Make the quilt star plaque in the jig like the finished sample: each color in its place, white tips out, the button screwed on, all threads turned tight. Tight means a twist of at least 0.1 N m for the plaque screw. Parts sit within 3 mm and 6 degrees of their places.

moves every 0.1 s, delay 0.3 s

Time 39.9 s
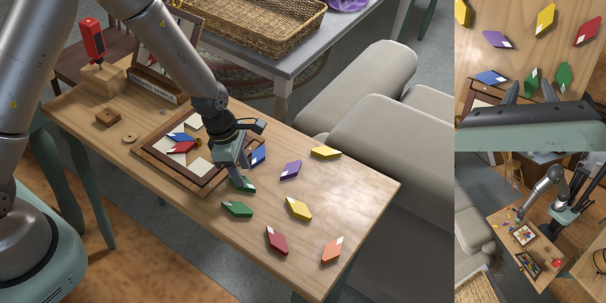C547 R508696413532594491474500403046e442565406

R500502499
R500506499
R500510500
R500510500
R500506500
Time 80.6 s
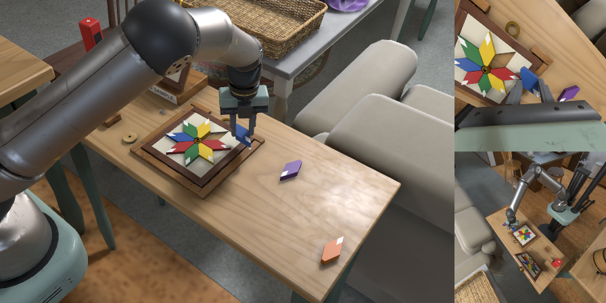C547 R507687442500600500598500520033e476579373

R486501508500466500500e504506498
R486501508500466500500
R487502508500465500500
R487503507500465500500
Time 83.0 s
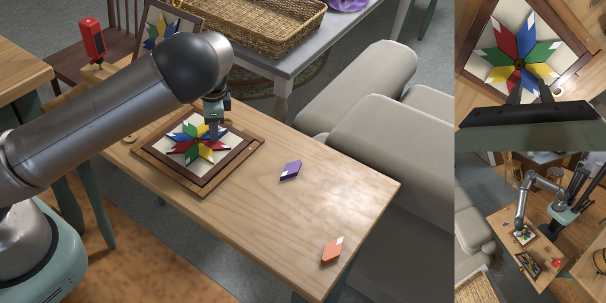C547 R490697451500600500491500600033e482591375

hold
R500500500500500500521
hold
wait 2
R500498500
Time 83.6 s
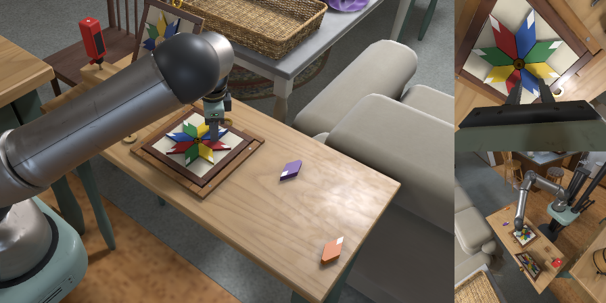C547 R490697451500600500491500600054e482591375

R499490500500501500500
R494481500500504501500
R478479500503514502500
R462482501506525503500e487474492
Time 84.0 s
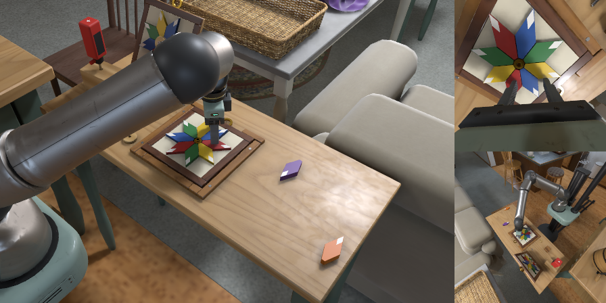C547 R490697452500600500491500600054e482590374

R453490501506531505500
R450498502506533506500
R448501502506534507500
R447502501506534509500
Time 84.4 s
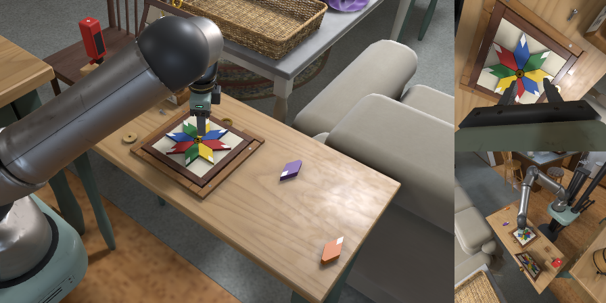C547 R478688452498600507519494598054e476579372

R448504501506533510500
R449506502505533511500
R453510502504530510500
R460516501503526509500
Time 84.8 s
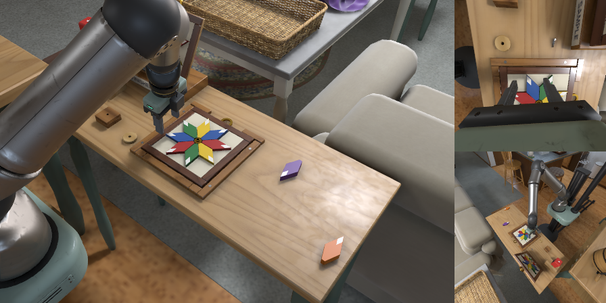C547 R455689453493598519566491574054e465568378

R474517500502517507500
R488516500501508504500
R497510500
hold
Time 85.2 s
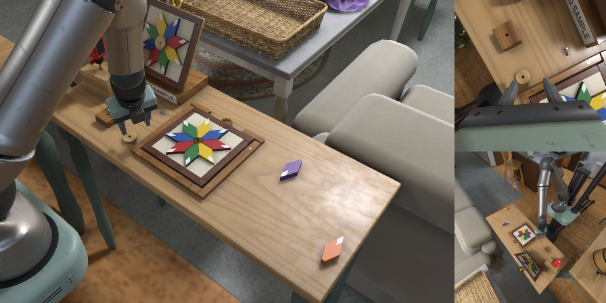C547 R435695454489595529592498540054e451562392

hold
R500504500
R500509501
R500510501
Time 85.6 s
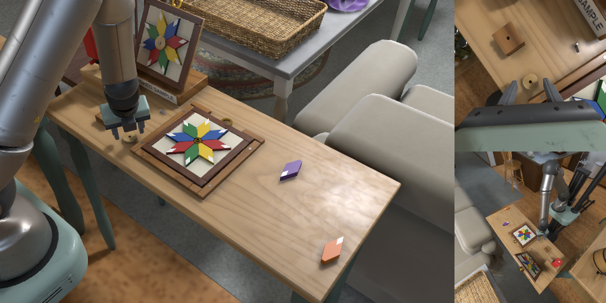C547 R434698454488595530593500536054e449562395

R500508501
R500505500
hold
hold
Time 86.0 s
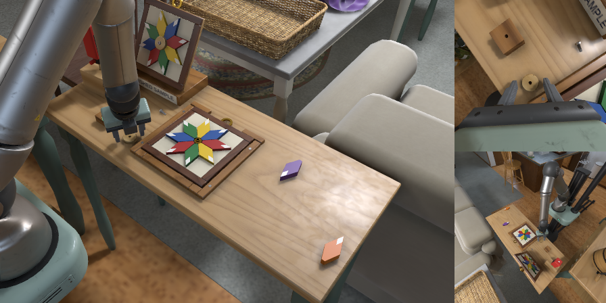C547 R434702454488595529593500536054e448564399

hold
R500500500500500500460
R500500500500500500460
R500500500500500500460
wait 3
R500500500500500500464
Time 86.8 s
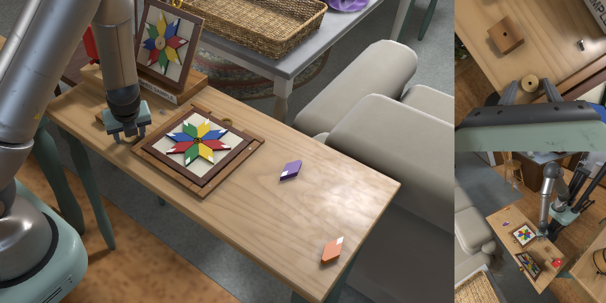C547 R434702454488595530593500536054e447564400

hold
R500494500
R500485500
R508477499500503500500
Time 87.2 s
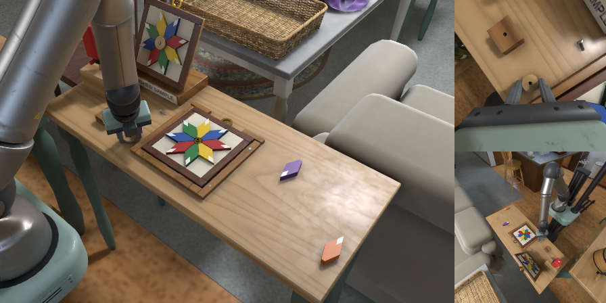C547 R434702454488595530593500536036e447564400

R520472497500508500500
R530474495499512500500e514492464
R538484494499515500500e512496472
R543493494500517500500e507498482
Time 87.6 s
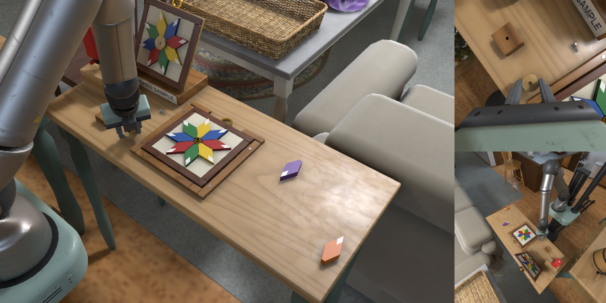C547 R436695454490595530595500532036e451560388

R543497493500518500500e505499488
R543498494500518499500
R543500494500517499500
R542503493500517500500
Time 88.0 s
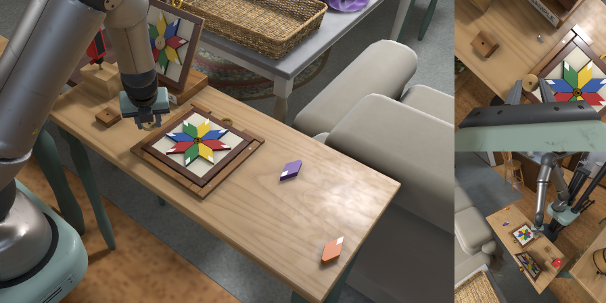C547 R453688451497595531600500509036e455559379

R539507493501516500500
R530511495501512499500
R518513498501507499500
R509511499500503500500
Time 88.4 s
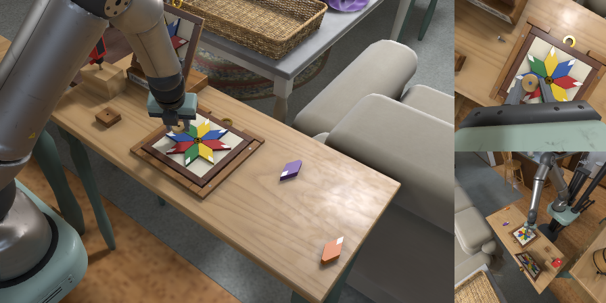C547 R472689447505595530598500482036e457561377

R503505499500501500500
hold
hold
hold
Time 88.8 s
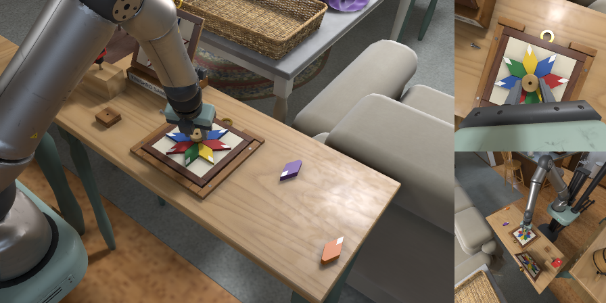C547 R480694446508595531596500473036e459563380

R500502500
R500504499
R500505500
R500504500
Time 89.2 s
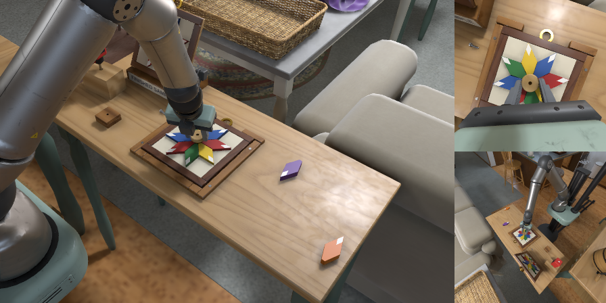C547 R480694446509595531596500473036e459563381

R500503500
R500502500
R500502500
hold
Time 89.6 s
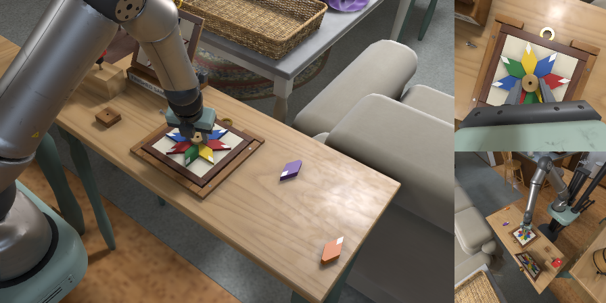C547 R480696446509595531596500473036e459564382

hold
R500500500500500500510
hold
hold
hold
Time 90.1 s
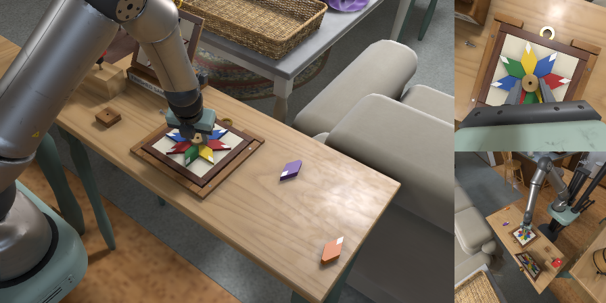C547 R480696446509595531596500473036e459564383

R500498500
R499489501500499500500
R496481505499496500500
R486480517498486500500
